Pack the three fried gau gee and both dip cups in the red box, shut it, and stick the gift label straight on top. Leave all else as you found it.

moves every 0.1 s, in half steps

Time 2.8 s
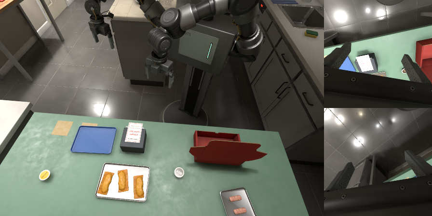C554 R412646468500600500586500449110e432567529 L493645391500600500586500449110e561554405

B564499482
B567499481
B568499481
B569499480
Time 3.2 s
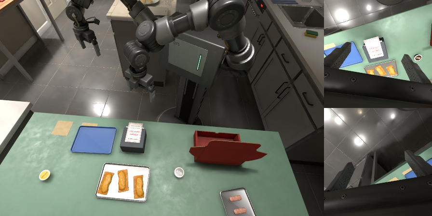C554 R396646452500600500583500444110e419567512 L472645370500600500583500444110e542554381

B567499481
B564499482
B560499483
R503498502 B554499485
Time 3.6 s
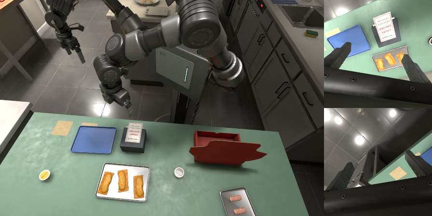C554 R379646438500600500580500439110e406567497 L451645352500600500579500439110e521554359

B548499487
B539499489
B531499492
B522500495
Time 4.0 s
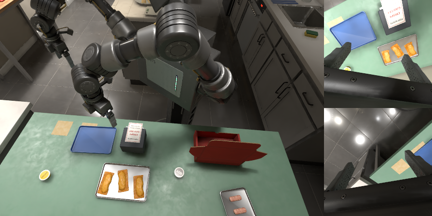C554 R370646430500600500577500437110e398567487 L439645342500600500577500437110e507554345

B512500498
hold
hold
hold
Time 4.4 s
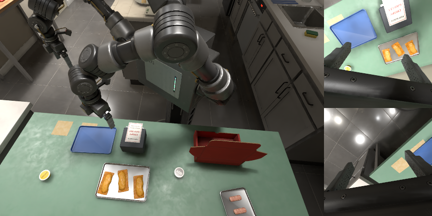C554 R369646429500600500577500437110e396567485 L438645341500600500577500437110e505554343

hold
hold
hold
hold
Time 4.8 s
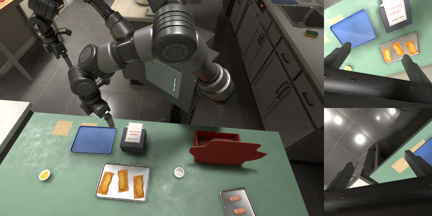C554 R369646429500600500577500437110e396567485 L438645341500600500577500437110e505554343

hold
hold
R500500500
R497504501498498499500
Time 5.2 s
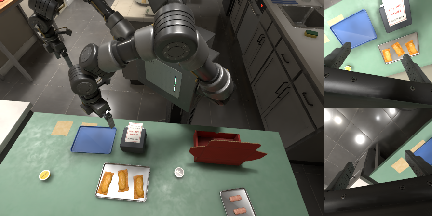C554 R369646429500600500577500437110e396567485 L438645341500600500577500437110e505554343

R493506503494496498500
R488510504489496498500
R484514506485494497500e495528533
R481520507482490498500e494536539
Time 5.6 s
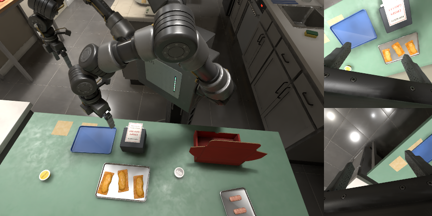C554 R366649430502600492580493440110e395571490 L438645341500600500577500437110e505554343

R477526506479488496500e492546545
R475534505476486496500e487558549
R474540500472484496500e485570550
R473548494469482499500e483582548
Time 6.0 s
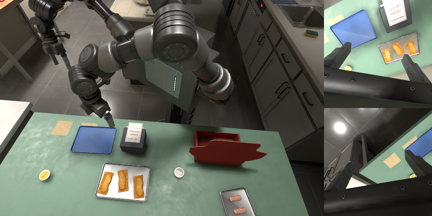C554 R361656431507597475585481451110e393582499 L438645341500600500577500437110e505554343

R471556486467478500500e481592545
R472564477465474503500
R473570464463472505500
R478576450462470507500e469622515
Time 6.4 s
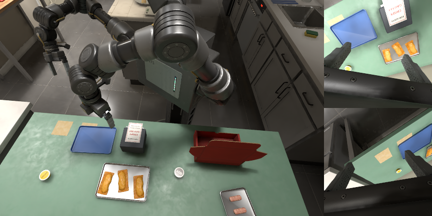C554 R356669425512588454592473473110e388601506 L438645341500600500577500437110e505554343

R482580431461468508500e465624499
R490584412461464513500e463628481
R498584394460460517500e462626463
R507576371460458522500e460620443
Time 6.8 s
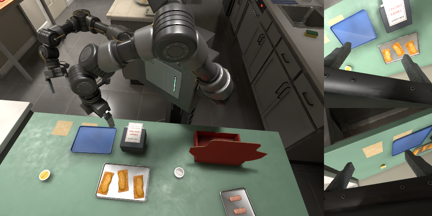C554 R354685407520574435598479505110e381627503 L438645341500600500577500437110e505554343

R518572354462456525500e457612420
R531562339464454529500e457596401
R545554324466450535500e461584384
R556542317465448539500e462566368
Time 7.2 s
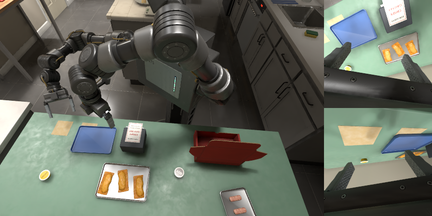C554 R361698374529561426592504540110e372648484 L438645341500600500577500437110e505554343

R567530312467446543500e469548356
R575520315471446548500e474526345
R583512320474446555500e482510336
R585506331476446559500e491488337
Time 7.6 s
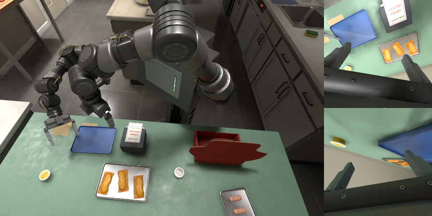C554 R377702338538558428563541566110e367654453 L438645341500600500577500437110e505554343

R586500341479444562500e502474335
R579496356481446566500e511456343
R569494371484446568500e522442348
R555496390489448572500e531426360
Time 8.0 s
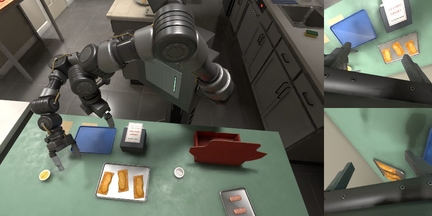C554 R392701310537566435509567573110e369646421 L438645341500600500577500437110e505554343

R536502411497450574500e540418371
R507508438505458573500e544418388
R477508461510466569500e543420408
R450506485516474563500e540426431
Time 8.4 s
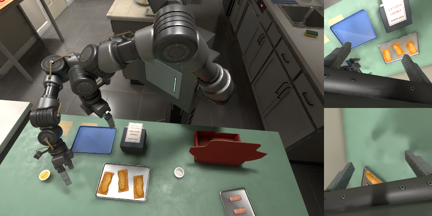C554 R392703298518582445457556571110e378630398 L438645341500600500577500437110e505554343

R432502501521482556500e543430442
R420498513522488550500e539438454
R414486518520492546500e533448464
R415476521521496542500e530454472
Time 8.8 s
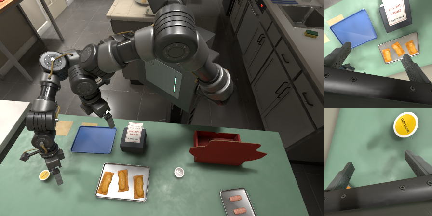C554 R376701300492590458436527572110e386618389 L438645341500600500577500437110e505554343

R422470521518500538500e530456476
R430468519515500531500e527466477
R440468516511500526500e521468485
R452472514510502521500
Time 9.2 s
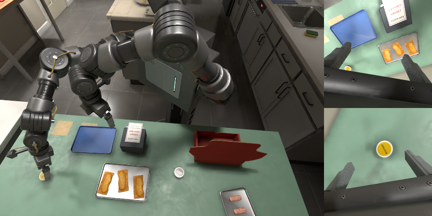C554 R363695304473590467432507573110e391611384 L438645341500600500577500437110e505554343

R465476510506502516500
R477484506505500510500
R490492505
R497498501501500503500
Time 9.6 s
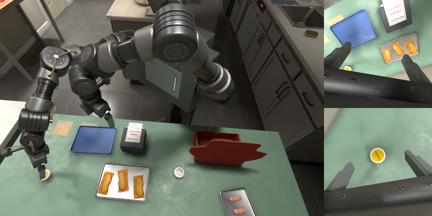C554 R359692305467589469432500573110e393608383 L438645341500600500577500437110e505554343

hold
hold
hold
R505522496500500500460
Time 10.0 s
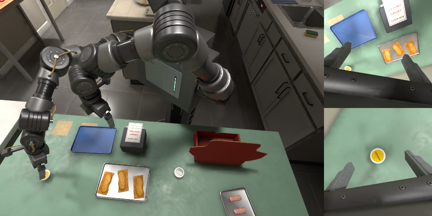C554 R359693305466589469432500574110e393608383 L438645341500600500577500437110e505554343

R505544492500500500460e498542492
R501556487500500500460e500560486
R496548488498502499465e498554492
R497530493e500534493
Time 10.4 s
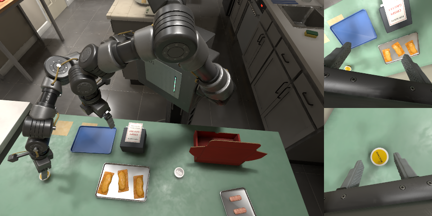C554 R359702302467589469433501574060e393617381 L438645341500600500577500437110e505554343

R498510499500500500500e500516496
R500498500
hold
hold
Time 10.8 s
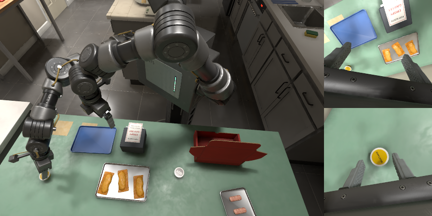C554 R359703303467589469433500574059e393619381 L438645341500600500577500437110e505554343

R499520502
R501538503
R496548500
R491544492
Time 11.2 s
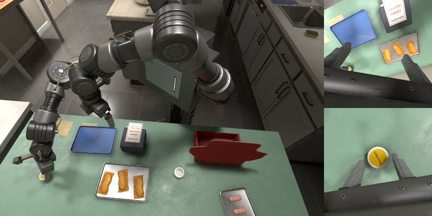C554 R358710302467589469433500574059e393624380 L438645341500600500577500437110e505554343

R490536489
R492526490
R496514495
hold
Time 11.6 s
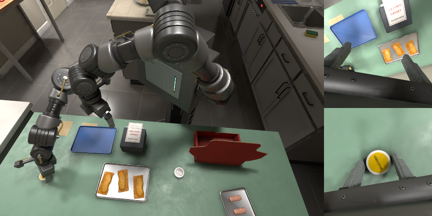C554 R357715301467589469433500574059e395629378 L438645341500600500577500437110e505554343

hold
R500500500500500500497
R500500500500500500496
hold
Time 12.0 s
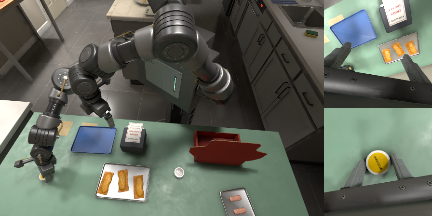C554 R357715301467589469433500574055e395629378 L438645341500600500577500437110e505554343

R500500500500500500497
R500498500
R500498500500500500497
hold
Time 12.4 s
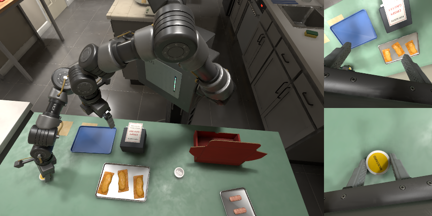C554 R357714301467589469433500574048e395629378 L438645341500600500577500437110e505554343

R500500500500500500497
hold
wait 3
R502476501 L519500486500492500500
R500448500 L537500469500482500500
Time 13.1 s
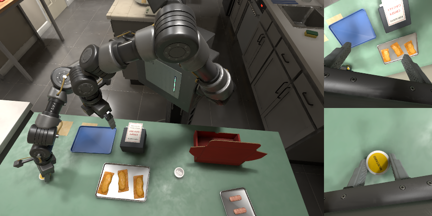C554 R356712301467589469433500574048e395628378 L440645340500600500579500439110e506554342

R498414499 L563498448500466500500
R503396499 L581498433500454500500e564486434
R503384499 L593498422500444500500e575494413
R503386499 L595500419500440500500e580504402
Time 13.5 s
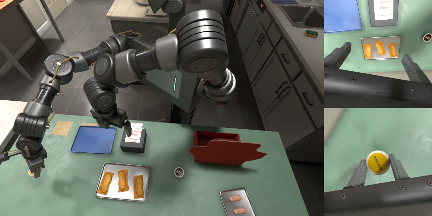C554 R357691301467589469432500574048e394615380 L456645326500600500595500468110e518551329

R500408500 L592500424500448500500e581512405
R500438500 L583500435498460499500e576512427
R499468502 L565500451499476497500
R500488500 L542500468
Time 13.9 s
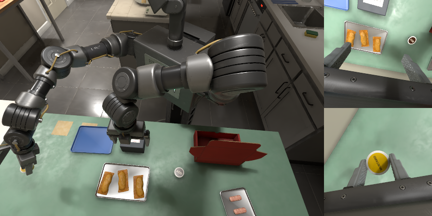C554 R357680301467589469432500574048e395607381 L471645314500600500600500492110e533553314

L520500484e521504483
L506500494
L501500498500500500500
hold
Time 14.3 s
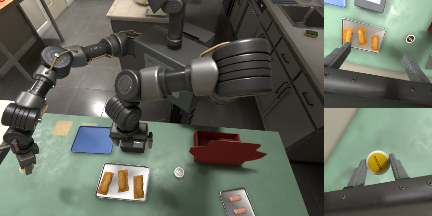C554 R356680301467589469433500574048e395607381 L473645313500600500600500492110e535554312

hold
B498500501
B491500503
B481500506
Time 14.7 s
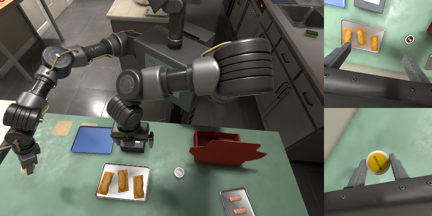C554 R358681301467589469432500573048e396607382 L474646314500600501600500493110e537554313

B470500509
B461500512
B453499515
B446499517
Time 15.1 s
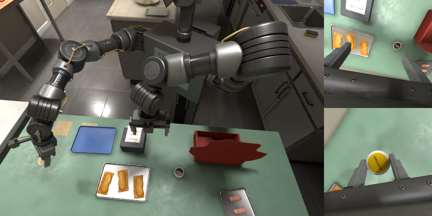C554 R375680310468589468429500571048e408607390 L490645327500600500600500497110e550554326

B440499517
B436499518
B433499520
B432499520
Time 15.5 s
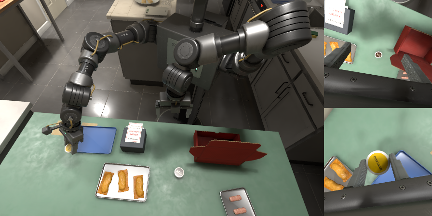C554 R399680324470589466425500567048e427607406 L513645348500600500600500502110e572554350

R502498501 B433499520
L500500500 B435499520
B439499518
B444499517
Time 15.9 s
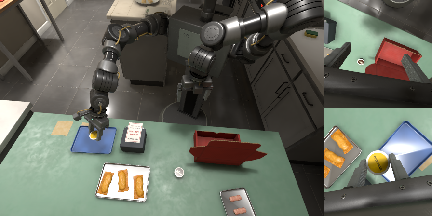C554 R422680339472589464422500562048e445607422 L535645370500600500600500508110e594554376

B450499515
B458499512
B466499509
B476500506
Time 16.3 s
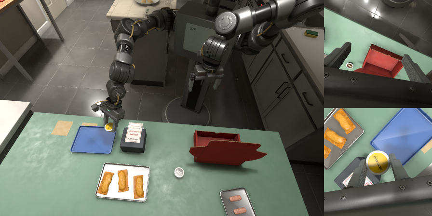C554 R436680350473589463419500559048e457607434 L547645384500600500599500512110e608554394

B487500503
R495504497 B496500503
B502500510
B506500521
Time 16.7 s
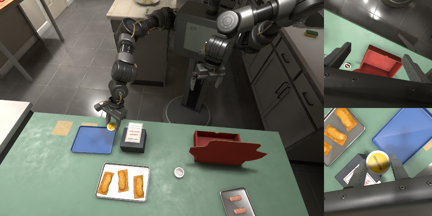C554 R438680348474589463418501558048e459607436 L549645385500600500599500514110e611554397

R504500498 B510500534
R507498497 L506500499 B513500545
B515500556
R505502496 B517501564
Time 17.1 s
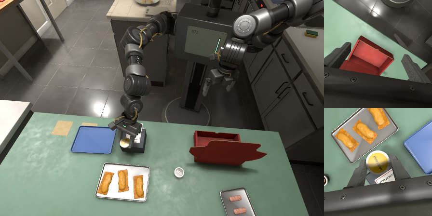C554 R460680325480589459411500545048e467607417 L565645377500600500596500528110e621554398

L503500499 B520501570
B521501574
L503500499 B522501577
B521501579
